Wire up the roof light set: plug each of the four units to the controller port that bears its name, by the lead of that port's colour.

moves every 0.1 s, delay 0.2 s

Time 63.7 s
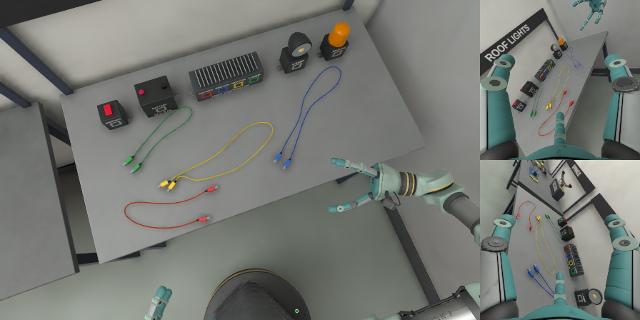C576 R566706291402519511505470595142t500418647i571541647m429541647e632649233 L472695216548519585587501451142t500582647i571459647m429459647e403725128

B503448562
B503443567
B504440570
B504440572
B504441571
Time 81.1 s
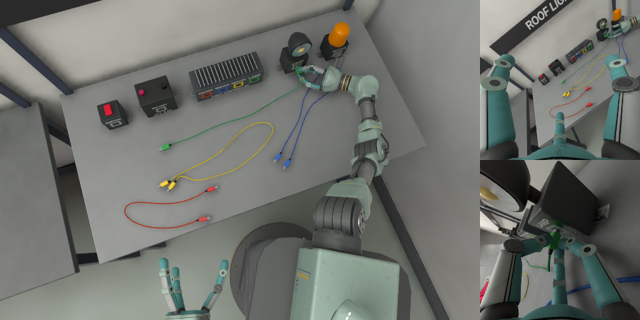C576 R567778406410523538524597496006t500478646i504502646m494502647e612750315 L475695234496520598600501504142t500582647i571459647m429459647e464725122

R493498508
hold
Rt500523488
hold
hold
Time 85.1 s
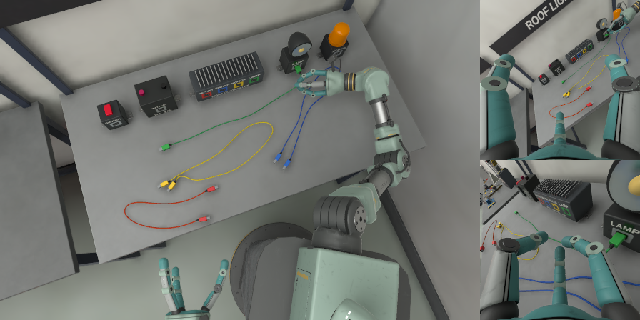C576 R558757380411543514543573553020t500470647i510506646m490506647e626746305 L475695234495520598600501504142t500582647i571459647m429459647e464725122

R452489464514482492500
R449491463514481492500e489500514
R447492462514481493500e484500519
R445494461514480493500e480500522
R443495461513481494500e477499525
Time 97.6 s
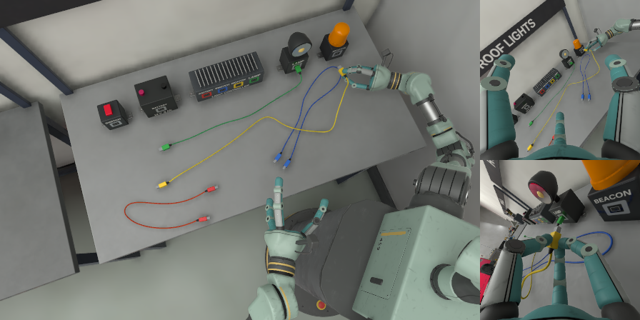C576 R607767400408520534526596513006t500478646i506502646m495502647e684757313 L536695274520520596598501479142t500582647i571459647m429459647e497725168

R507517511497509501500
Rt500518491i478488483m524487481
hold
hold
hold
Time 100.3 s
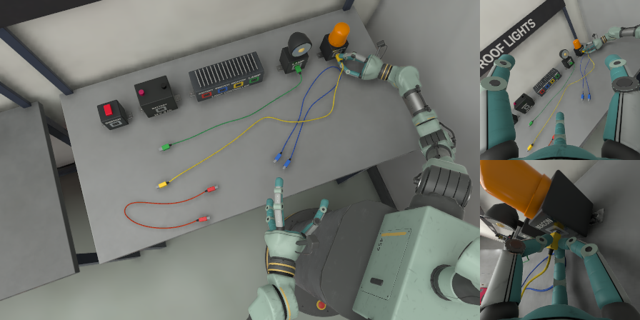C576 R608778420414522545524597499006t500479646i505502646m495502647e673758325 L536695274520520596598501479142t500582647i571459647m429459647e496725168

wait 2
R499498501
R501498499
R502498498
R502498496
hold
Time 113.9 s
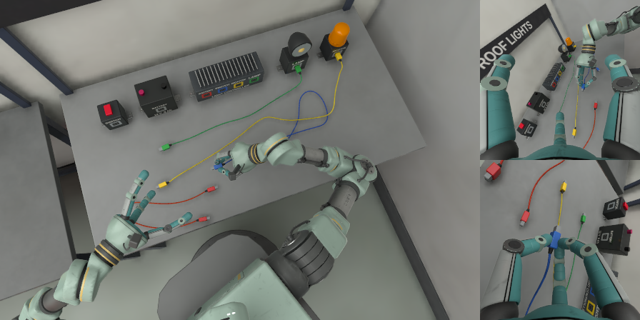C576 R490754311429571503477473594006t500478646i505501646m495502646e596740297 L457695275560520578579501439142t500582647i571459647m429459647e376725197

R501499500496502502500
R501499502491504504500 L500499499
R501500504486506506500
R502500506482508507500
R503500507480509507500e504508490
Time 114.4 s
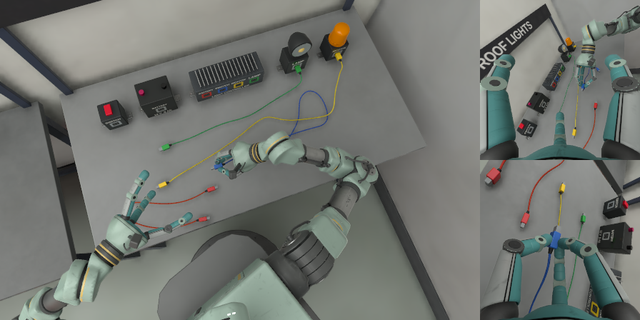C576 R490754312427568500481480596006t500478646i505501646m495502646e597740296 L457695275560520578579501439142t500582647i571459647m429459647e376725197

R503500509479510507500
R503500510479510507500
R503501510479511508500
R504501511479511507500
R505501512480511507500
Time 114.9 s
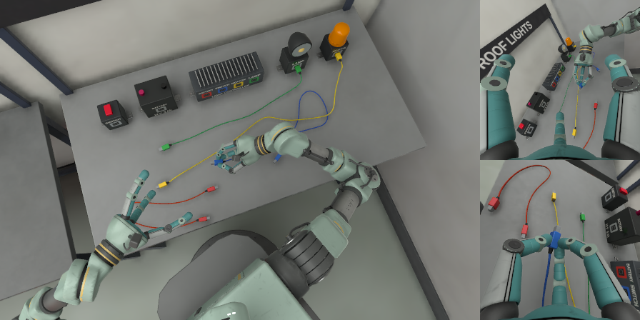C576 R491755316419558491496509599006t500478646i505501646m495502646e599743291 L458695275560520578579501439142t500582647i571459647m429459647e376725197

R505501513480511507500e500508492
R505502514480511507500e499510491
R505502515479512506500e498509493
R505502517479512506500
R506503518480512506500
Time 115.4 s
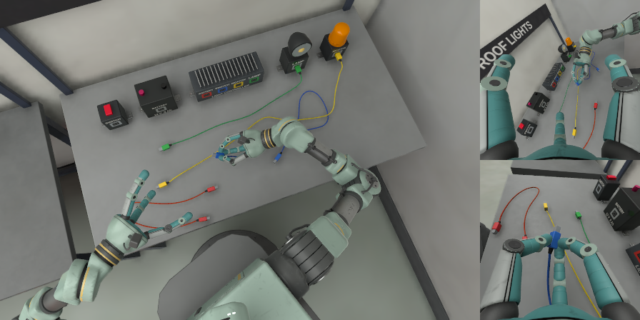C576 R493756322412546489509539592006t500478646i505501646m495502646e600746287 L458695275560520578579501439142t500582647i571459647m429459647e376725197

R506503518480512506500
R506504519480513505500
R506504521480513505500
R507505522481514505500
R507505523481514505500
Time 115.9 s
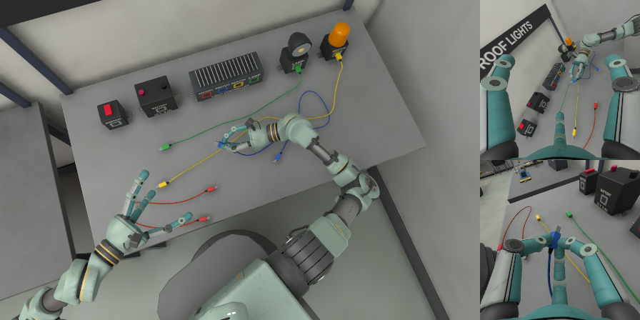C576 R496757331407535494520566573006t500478646i505501646m495502646e600748285 L458695275560520578579501439142t500582647i571459647m429459647e376725197

R506506524481514505500
R506508526481515504500e493507499
R506509527481515504500
R506510528482516504500
R506512529483517505500
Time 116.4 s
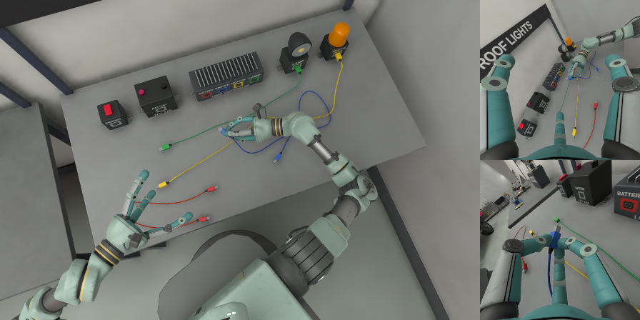C576 R499761342404528505527585546006t500478646i505501646m495502646e598751284 L458695275560520578579501439142t500582647i571459647m429459647e376725197

R505514530484517505500
R504517531485518505500
R503520532485519505500
R501524533486520505500
R500525533488520506500
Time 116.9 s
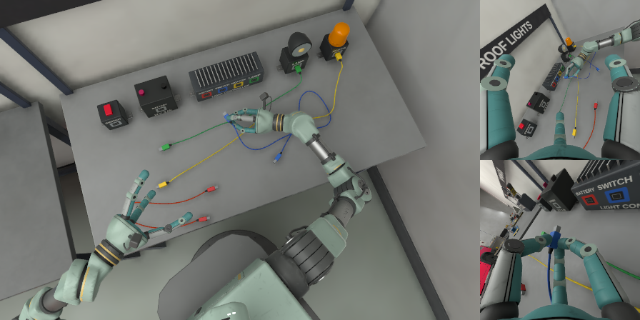C576 R501768356406524523528595516006t500478646i505501646m495502646e595754283 L458695275560520578579501439142t500582647i571459647m429459647e376725197

R499524527491517505500
R498520521494514504500
R499512512497509503500
hold
R500500500
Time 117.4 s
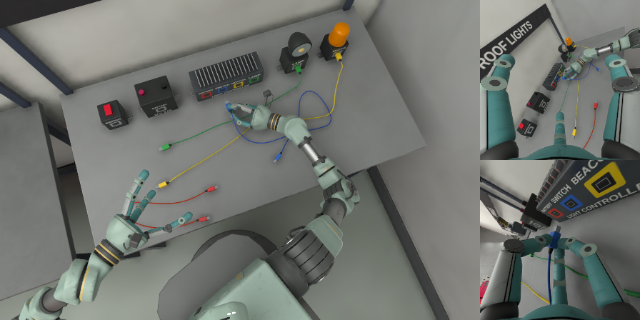C576 R501777368411522541523597498006t500478646i505501646m495502646e587760282 L457695275560520578579501439142t500582647i571459647m429459647e376725197

hold
hold
R496499507499500499500
R493500516
R491500522499501500500
R491500522499501500500
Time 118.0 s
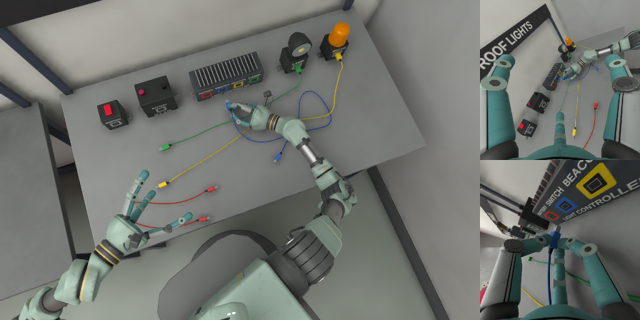C576 R500778370412521542522597497006t500478646i505501646m495502646e585760284 L458695275560520578579501439142t500582647i571459647m429459647e377725197

R492499518
R495498513
R497498508
R498498505
R498498504
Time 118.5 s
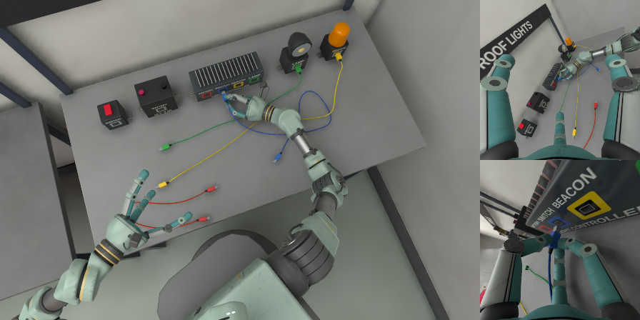C576 R497779378412522542522597495006t500478646i505501646m495502646e579760290 L457696275560520578579501439142t500582647i571459647m429459647e376725197

R498498504
R498498504
R498498505
hold
hold
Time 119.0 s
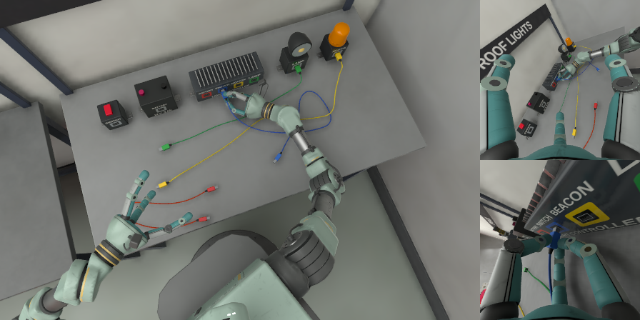C576 R497778380412522542522597495006t500478646i505502646m495502646e577759291 L458695275560520578579501439142t500582647i571459647m429459647e376725197

hold
R498498504
R496498506
R495498508
R494498509
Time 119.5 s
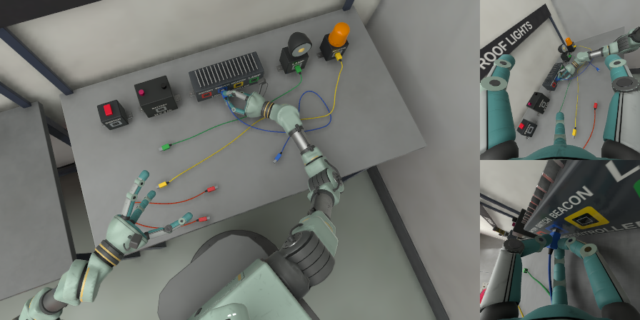C576 R496778381412522542522597496006t500478645i504502646m495502646e576759292 L458695275560520578579501439142t500582647i571459647m429459647e377725197

R495498509i471484474
hold
hold
hold
hold
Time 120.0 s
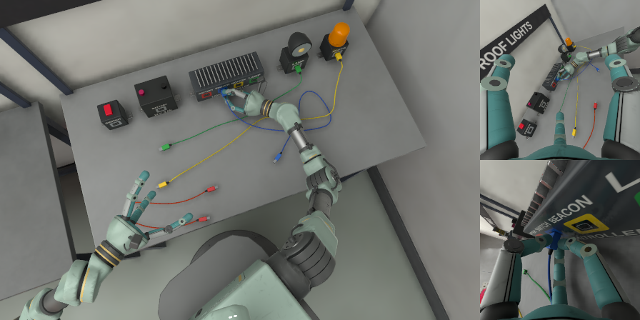C576 R496778382412522542522597496006t500478645i504502645m494502646e575759293 L458695275560520578579501439142t500582647i571459647m429459647e377725197

R499499502
R501498499
R501498497
R501498496
R501498496
hold
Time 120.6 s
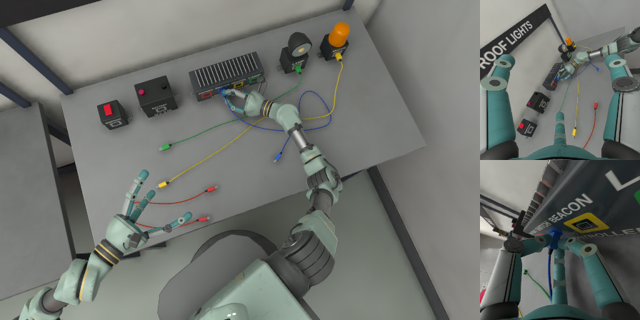C576 R496778382412522542522597496006t500478645i504502645m495502646e576759293 L457696276560520578579501439142t500582647i571459647m429459647e376725197

hold
Rt500504497i486493490m515493489
Rt500488500i506504501m495504501
Rt500487499i505504501
Rt500487499
Rt500498501
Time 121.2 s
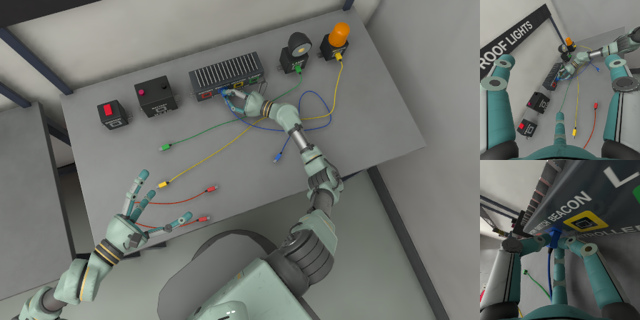C576 R496778382412522542522597495013t500472645i507503646m493503646e577759292 L457695275560520578579501439142t500582647i571459647m429459647e376725197

Rt500504502
R500499499t500506502
hold
hold
hold
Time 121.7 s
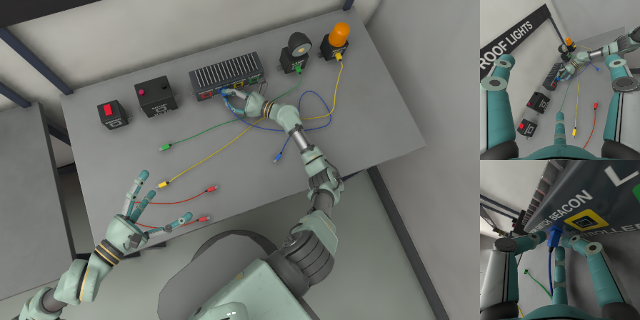C576 R496778381412522543522597495020t500469647i510505647m490506647e577759292 L457695275560520578579501439142t500582647i571459647m429459647e377725197

R512497493
R523493487501499499500
R528482480504498496500
R523471477507495493500
R513467476511492489500e534477498
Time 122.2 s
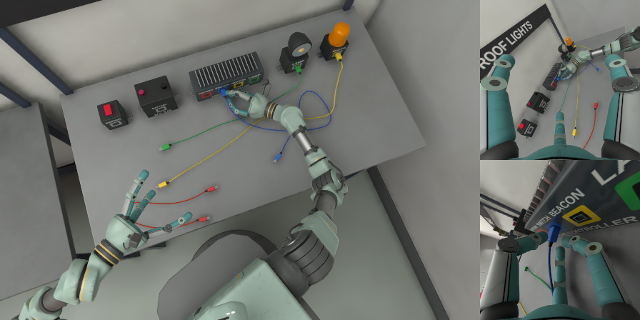C576 R502777378412523542524597497020t500470647i510505647m490506647e583758289 L457696275560520578579501439142t500582647i571459647m429459647e376725197

R505470478513490487500
R500475480514489485500
R498478481514489485500
R496480480514488485500
R494481479514488486500
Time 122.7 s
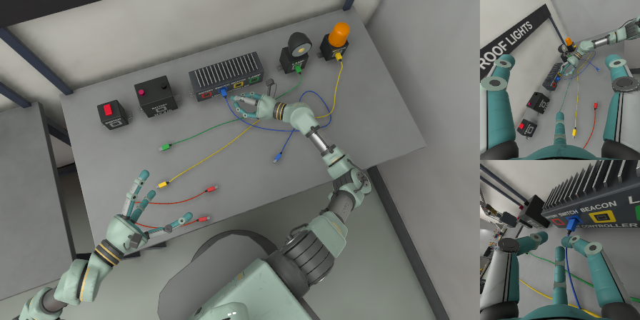C576 R505765369412533535541590518020t500470647i510505647m490506647e596747290 L457695275560520578579501439142t500582647i571459647m429459647e377725197

R491482477514487486500
R489483476514487486500
R486483475513486486500
R484485475513486487500
R483486474513486487500e496486514
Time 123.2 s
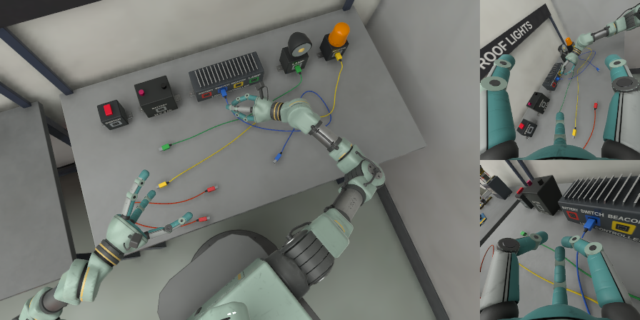C576 R501759360415545527553573543020t500470647i510505647m490506647e601737294 L458695275560520578579501439142t500582647i571459647m429459647e376725197

R481488473513485487500
R480489472513485487500
R478490471513484488500
R476492470513484489500
R474493469513484489500
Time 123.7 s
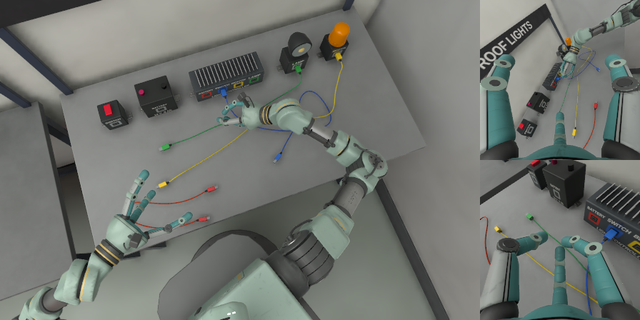C576 R493755349420557519553552567020t500470647i510505647m490506647e599731300 L458695275560520578579501439142t500582647i571459647m429459647e376725197

R472495468513484490500
R470496468513483490500
R469498467513482491500e466513515
R468500467513482491500e463515515
R467502467513482492500
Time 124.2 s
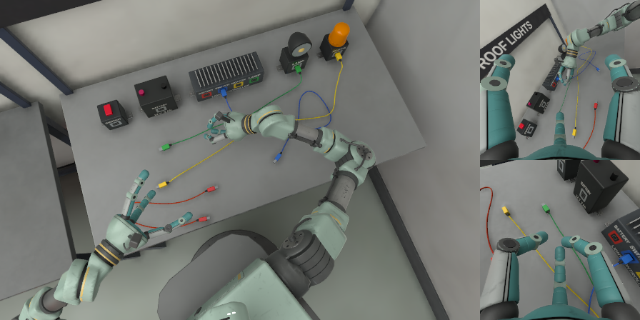C576 R481754336426566512540530586020t500470647i510505647m490506647e589732307 L457695275560520578579501439142t500582647i571459647m429459647e376725197

R467504467513482493500
R466506467513482494500
R466508467514482495500
R467510468514482496500
R468512470514482497500
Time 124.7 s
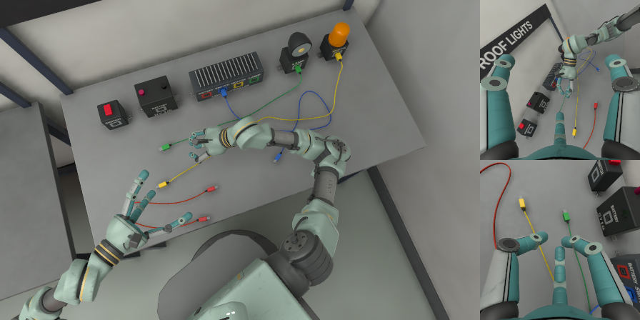C576 R467756323431572506518509598020t500470647i510505647m490506647e573738312 L457695275560520578579501439142t500582647i571459647m429459647e376725197

R470515471514482498500e464522496
R471517473515482500500
R473519474516482501500
R476520477516483502500
R482518481513486502500
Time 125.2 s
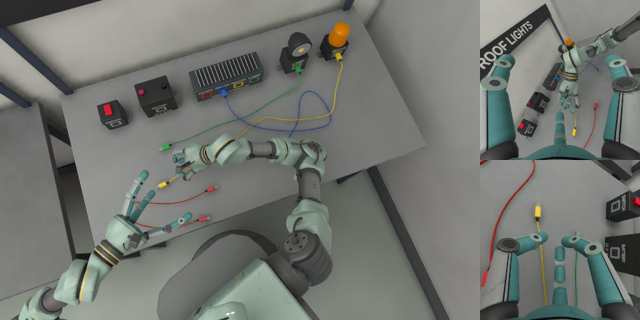C576 R453763311431573503491487599020t500470647i510505647m490506647e559747311 L457695275560520578579501439142t500582647i571459647m429459647e376725197

R487514486510490502500
R493508492506494502500
R497503495503497501500
R500500498
hold
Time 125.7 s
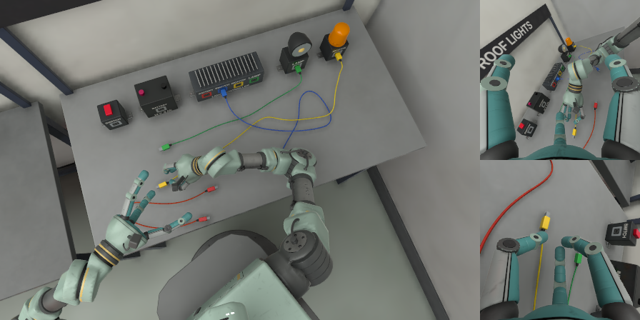C576 R448769306429571503478473594020t500470647i510505647m490506647e555753307 L457695275560520578579501439142t500582647i571459647m429459647e376725197

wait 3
R501499500
hold
R501499500
hold
hold
R494502495500502500500
R488507491500503500500
R482514487500504500500
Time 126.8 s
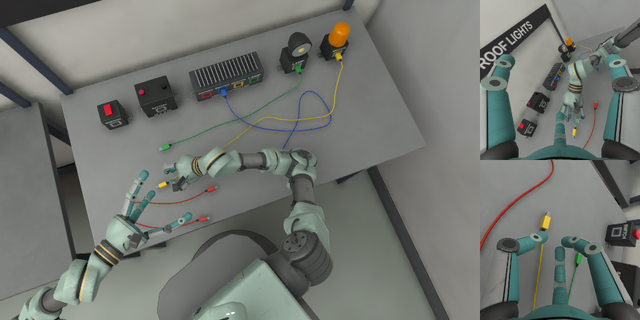C576 R447770306429571504478473594020t500470647i510505647m490506647e555753307 L457695275560520578579501439142t500582647i571459647m429459647e376725197

R482518487
R486519489500503500500
R491517493
R496514496
R499512498
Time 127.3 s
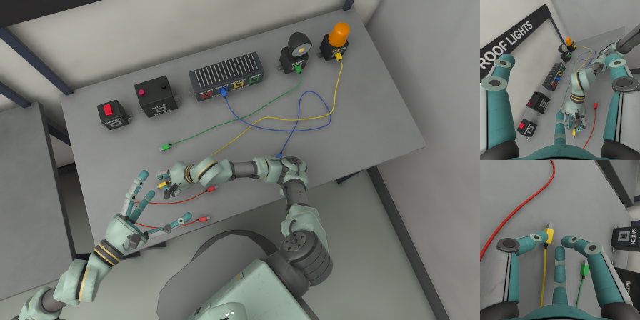C576 R441777302430571507482473595020t500470647i510505647m490506647e548760301 L457695275560520578579501439142t500582647i571459647m429459647e376725197

hold
R501503499
hold
hold
hold
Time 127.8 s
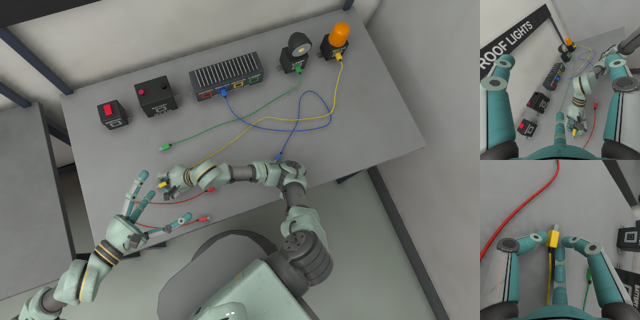C576 R440780301429571507482473595020t500470647i510505647m490506647e548761300 L457695275560520578579501439142t500582647i571459647m429459647e376725197

Rt500505500i495498500m505497500
R501500500
Rt500505500i495497500m505497500
Rt500505500m504498499
Rt500505498i493496496m508496495
R500498499t500512495i484491489m517491488
R500496499t500518491i477487481m524486481
